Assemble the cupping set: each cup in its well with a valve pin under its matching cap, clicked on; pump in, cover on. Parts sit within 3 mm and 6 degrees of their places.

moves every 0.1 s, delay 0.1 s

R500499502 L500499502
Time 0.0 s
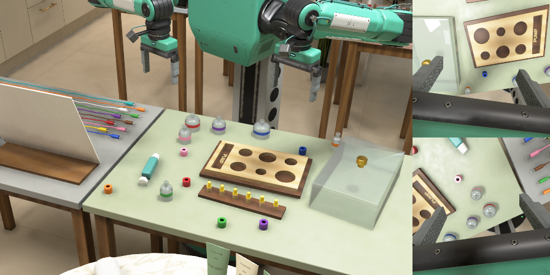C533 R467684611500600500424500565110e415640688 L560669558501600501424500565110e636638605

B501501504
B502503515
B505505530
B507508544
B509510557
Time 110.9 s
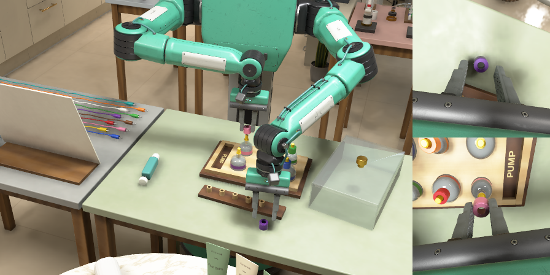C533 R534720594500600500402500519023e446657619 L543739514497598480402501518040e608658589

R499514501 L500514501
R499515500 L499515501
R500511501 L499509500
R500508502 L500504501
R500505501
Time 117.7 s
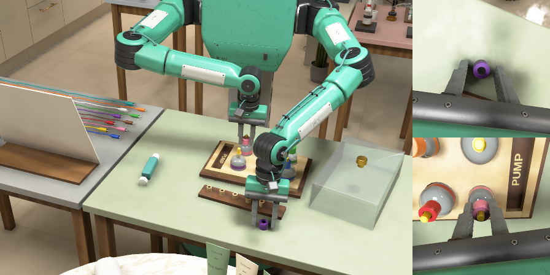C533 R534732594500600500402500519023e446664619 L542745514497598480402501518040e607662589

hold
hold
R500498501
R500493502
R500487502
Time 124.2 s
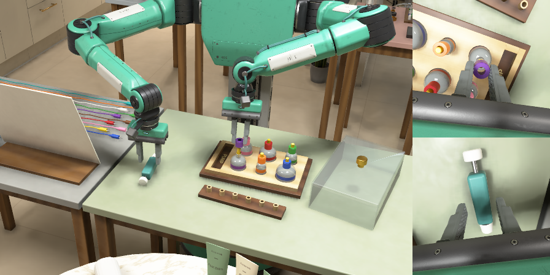C533 R460738576500600500402500520044e404665648 L528720575497598480402501518023e617633593

R500506500 L500507501
R500513500499500500500 L500515500
R501515501 L501516500
R501510501 L501511501
L501508502
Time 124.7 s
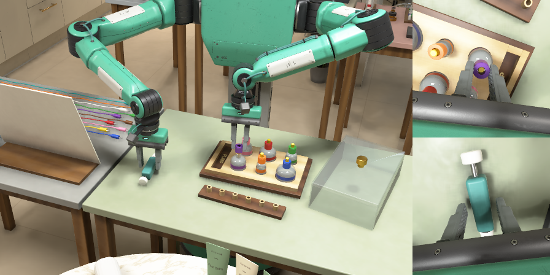C533 R459743576500600500402500520044e404667648 L528725575497598480402501518023e616636593

R501500501 L501506501
hold
L500500501
hold
hold
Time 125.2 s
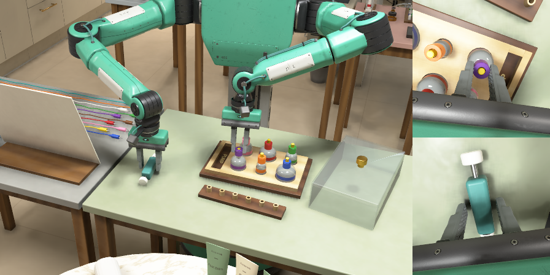C533 R460744576500600500402500520044e404668648 L528727575497598480402501518023e616637592

L501504501
L501509501
L501512501
L501511501
L501512501e496506498
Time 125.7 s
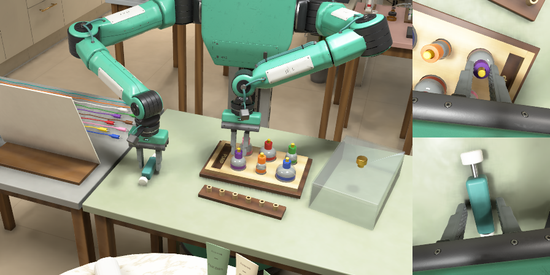C533 R460744576500600500402500520044e404668648 L528730575497598479402501518023e615639592

L501514501
L501515501
L501513501
L501505501
L501499501
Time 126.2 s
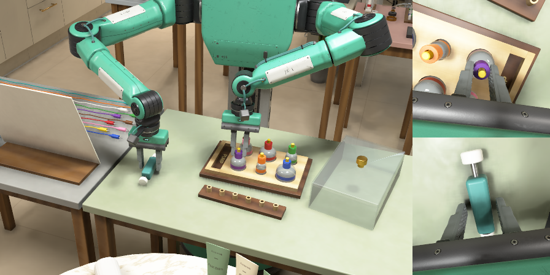C533 R460744576500600500402500520044e404668648 L528731575497598478402501518023e615639592

L501498501
hold
L501498502
hold
hold
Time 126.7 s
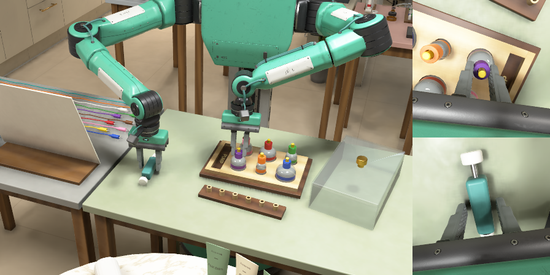C533 R460744576500600500402500520044e404668648 L528730575497598480402501518022e615639592

hold
R500500501500500500473 L500499501500500500530
hold
hold
hold
R505494502 L502493501
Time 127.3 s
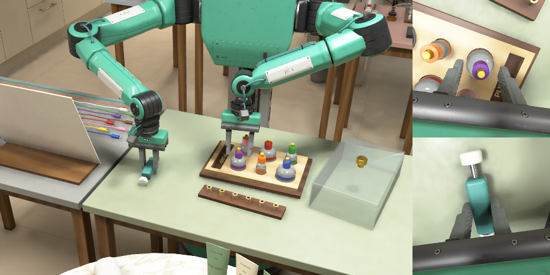C533 R459744576500600500402500520027e404668648 L528730575497598480402501518052e615639592

R512485504500501500500 L504482500501500500500
R526480508500502500500 L515472498502500500500e517485507
R543480513500503500500 L532469495502500500500
R556483516500503500500 L547473492503500500500
R561486517500504500500 L556481490504500499500
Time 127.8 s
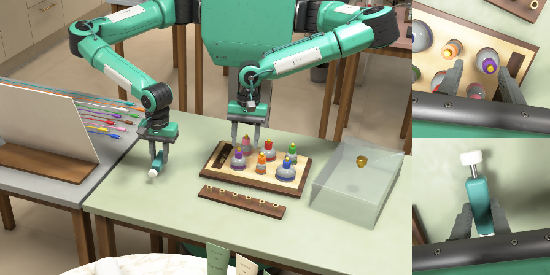C533 R470738579500600500403500523027e407665645 L534720573497598482402501518052e623633594

R561489517501504500500 L559488489504500499500e549501519
R560490517500504500500 L559492489504500499500e546502521
R559492518500504500500 L560494489504500499500e546505523
R555495517500504500500 L559494489504500499500e541507523
R545500513 L559493489504500499500e538507524
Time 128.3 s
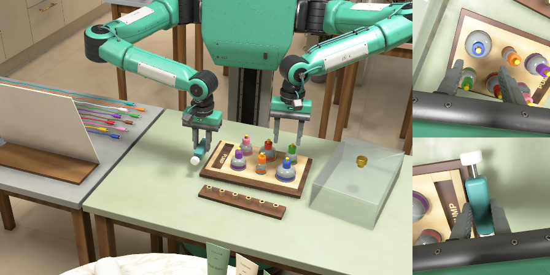C533 R502732587500600500405500530027e422664631 L565714567498599489402500518052e650634605

R528507509500502499500 L559493489503500499500e534508524
R513509505 L558494490503500499500e530508523
L558494490504500498500e527509522
L556497490504500498500e522509519
L552503490503499499500e517508516
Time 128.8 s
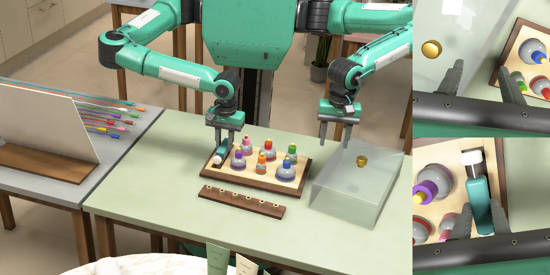C533 R516735590500600500406500534027e432666626 L597711560499600496402500519052e669638618

L540509493502499499500
L522513497502500499500
L508511499
L501505500
hold
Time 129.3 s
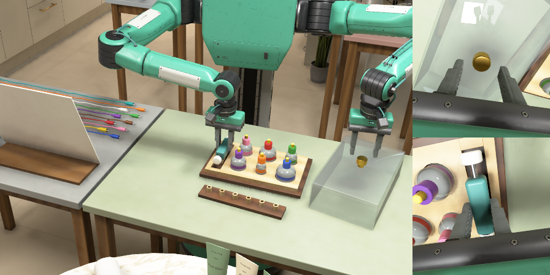C533 R516735590500600500406500533027e431666626 L614716556500600501402500518052e675642623

hold
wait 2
L498499502
R498500501
L498498502
hold
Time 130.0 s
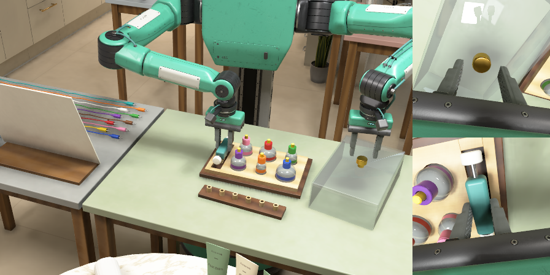C533 R516735590500600500406500533027e431666626 L614716556500600501402500518052e675642623

hold
hold
hold
L499499501
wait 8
R499500502
hold
R499499501
hold
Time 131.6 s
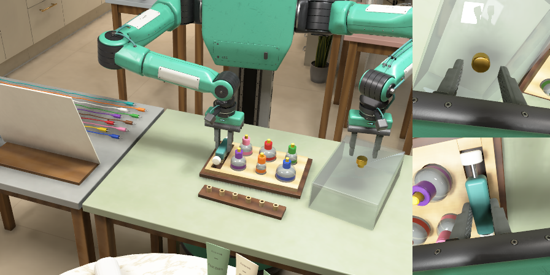C533 R516735590500600500406500533027e431667626 L614716556500600501402500518052e675642623

hold
hold
hold
R499499501500501500500
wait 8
R500499502500499500500
hold
hold
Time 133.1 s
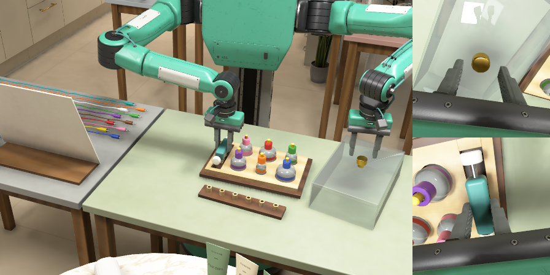C533 R516735590500600500406500533027e431667626 L614716556500600501402500518052e675642623

R499499501
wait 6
R499500501
hold
R499499501
hold
hold
hold
R499499501500501500500
hold
hold
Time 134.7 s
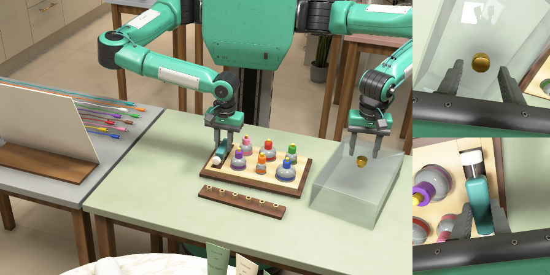C533 R516735590500600500406500534027e431667626 L614716556500600501402500518052e675642623

R500499501
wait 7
R499498501499499500500
hold
R499499501500500500500
hold
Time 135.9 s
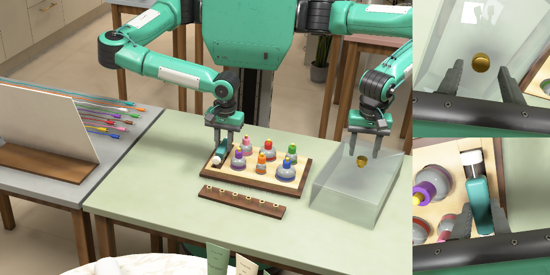C533 R516735590500600500406500533027e431667626 L614716556500600501402500518052e675642623

hold
hold
R500499502
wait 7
R499499500
hold
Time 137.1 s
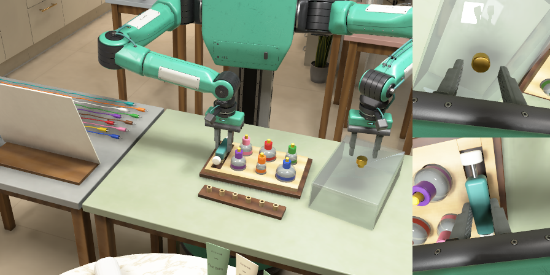C533 R516735590500600500406500534027e431667626 L614716556500600501402500518052e675642623

hold
hold
hold
hold
hold
R499499502
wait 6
R500499501
R500499501500500499500
hold
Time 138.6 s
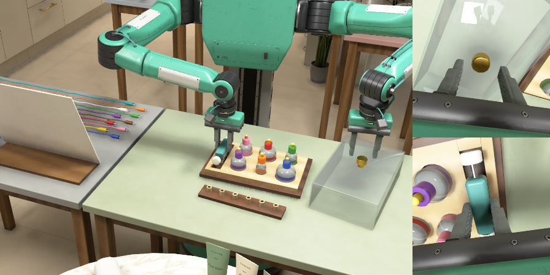C533 R516735590500600500406500534027e431667626 L614716556500600501402500518052e675642623

hold
hold
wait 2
R499503501 L500509501
R499507501499501499500 L500519500
R499509501 L499519500
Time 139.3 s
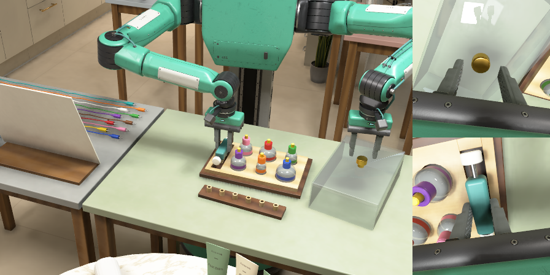C533 R516736590501600500406501534027e431667626 L614717556500600501402500518052e675642623

R499508500 L499511501
R499507501 L499504502
R499505502
hold
R499501501
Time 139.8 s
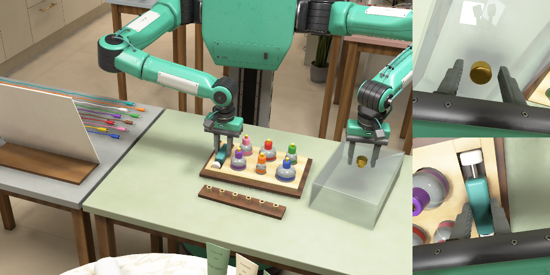C533 R516740590501600499406502535027e431670626 L614724556501600501402500518052e675645622

hold
hold
R499499501
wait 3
R500499501500500500513 L500498501499500500461
hold
L499499501500500500500
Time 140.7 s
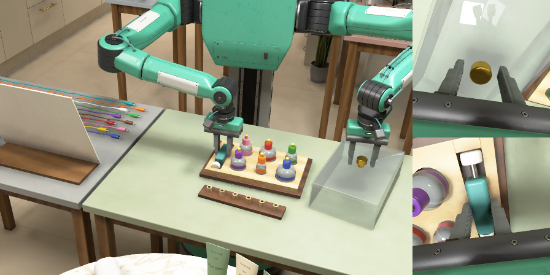C533 R516740590501600499406501535037e431670626 L614724556500600500402500518040e675645622

hold
R498495501 L499494501500502500500
R496485502500499500500 L498480502500506500500
R488474503500498500500 L495462502500512500500
R473466504500497500500 L489443505499520500500e497483501
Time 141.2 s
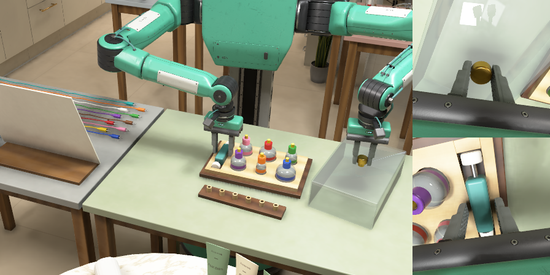C533 R515738590501600500406501534040e430668627 L614721556500600501402500522029e675644623

R459464505500496500500 L478438508499525500500e492479497
R450468505500495500500 L463445513499527500500e485477491
R446473505500495500500 L450459517500527499500
R444475505500495501500 L441475519500527500500
R444478505500496501500 L437488521500528500500e469488475
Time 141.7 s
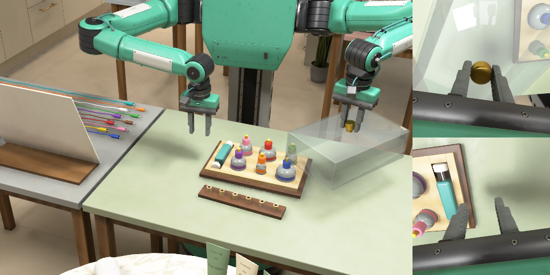C533 R494721593501600499404501527040e413659638 L600695561501600500422500562029e670634621

R448482505501496501500 L436494522500528500500e465488474
R457489505501496501500 L436495522500527500500e461489473
R470498504 L435496522500527500500e456491472
R484505503500499500500 L437498521500526500500e455493474
L440500520500525501500e454496476
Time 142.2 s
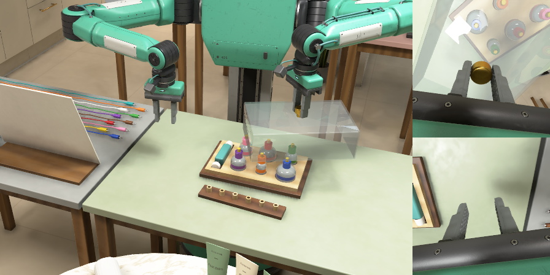C533 R470714595500600500402500520040e399656654 L566692572501600501464500593029e651628608

R499501501 L449504518500522501500e458499480
R501499501 L466509512500516500500e471502486
L483510506500509500500
L495505503
hold
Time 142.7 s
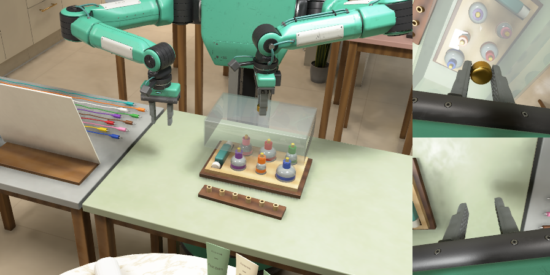C533 R468715595501600500402500520040e398657655 L543696580501600501499499600029e633628599

hold
hold
hold
hold
L502498500
hold
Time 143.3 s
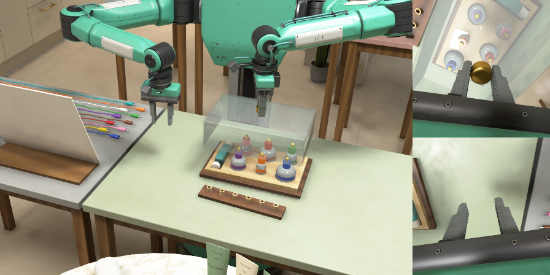C533 R468715595500600500402500520040e398657655 L543696580501600501499499600029e633628599

hold
hold
L500510501
L500522501
L501530501
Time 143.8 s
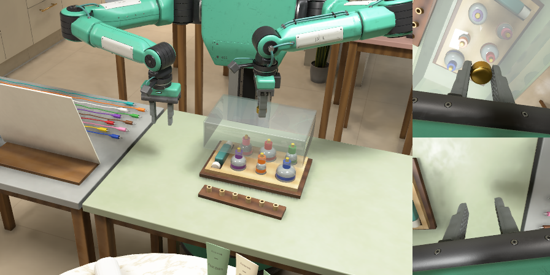C533 R468715595500600500402500520040e398657655 L543698580501600500499500600029e633629599

L501530501e496515494
L501524502e495512495
L500516502e497507497
L500507501
hold
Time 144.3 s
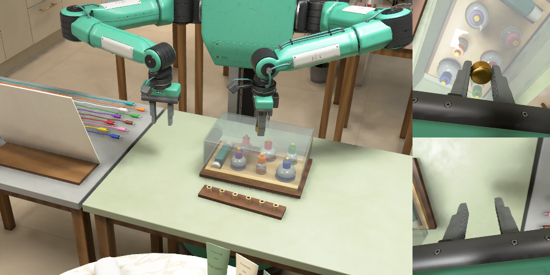C533 R469715595500600500402500520040e398657655 L543713580501600501499499600029e632636596

hold
hold
hold
L501501502499500500500
L501506502
L501508502
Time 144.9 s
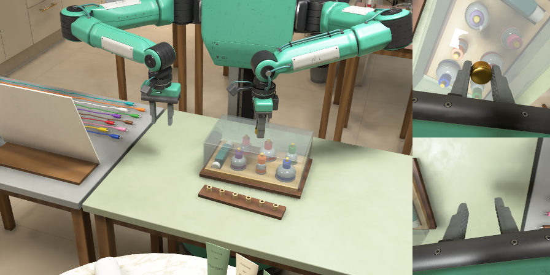C533 R468715595500600500402500520040e398657655 L543715580501600500499500600029e632636596

L500507501
L500505501
L500503501
hold
L501499501
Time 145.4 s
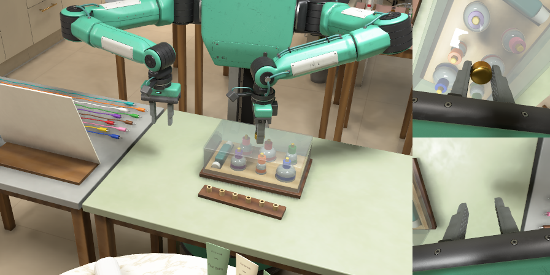C533 R468715595500600500402500520040e398657655 L543719580501600500499500600029e631638595

L501498501
hold
L500500501500500500513
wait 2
L501499501
L501497501
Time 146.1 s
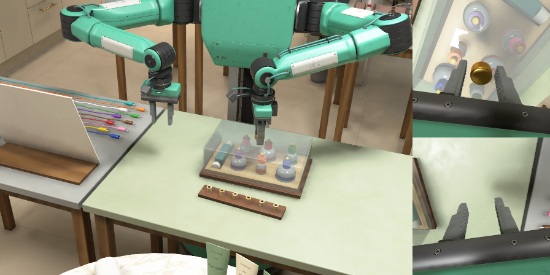C533 R468715595500600500402500520040e398657655 L543720580501600500499500600042e631639595

L503487502
L506475504
L517465510e519481512
L529460515
L537461519
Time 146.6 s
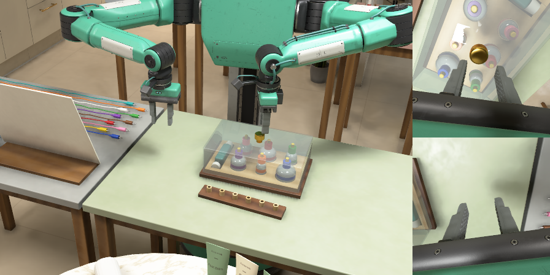C533 R468715595501600500402500520040e398657655 L548708582501600500499500600042e636634598

L537470519
L528484514
L517495509
L508500504
hold
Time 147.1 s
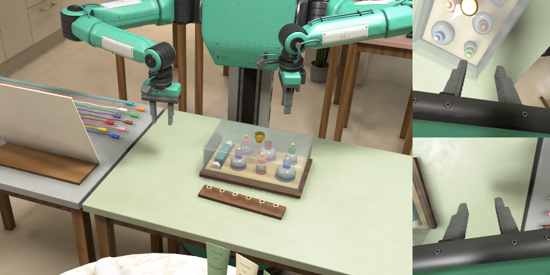C533 R469715595500600500402500520040e398657655 L562698589500600500499500600042e652630607

hold
hold
hold
hold
hold
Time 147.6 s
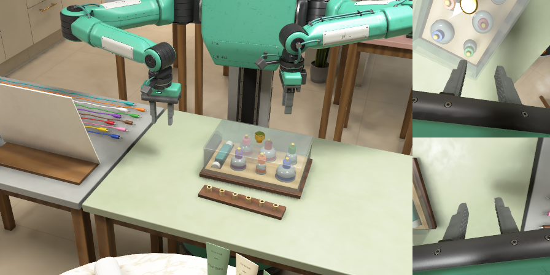C533 R469715595500600500402500520040e398657655 L563698589501600501499499600042e653630608

hold
hold
hold
hold
hold
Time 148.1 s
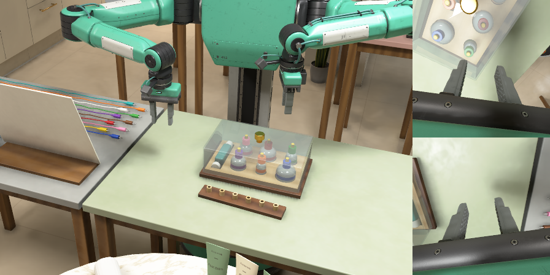C533 R469715595500600500402500520040e398657655 L563698589501600501499499600042e653630608

done
